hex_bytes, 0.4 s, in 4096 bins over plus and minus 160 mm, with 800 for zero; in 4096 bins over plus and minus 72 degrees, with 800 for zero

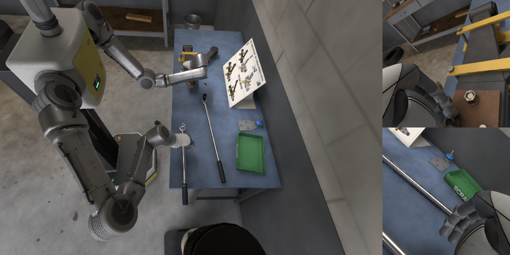R 11 879 389, 0 100 0, 97 0 25, 43, tips 14 21 134, 25 81 135, 7 80 136, -11 81 131. L 46 928 962, 0 100 0, 64 0 -76, 9, tips 17 -38 134, 26 -65 135, 6 -62 134, -12 -47 60. Base. Camera 1025, 6 87 50, 100 -7 0

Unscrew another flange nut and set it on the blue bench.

7FD7FF8018008008009548008008008008008008008008008008008007FA7FB80280080081AEF27FF8C683381C78C8248047C581C800800800800800800
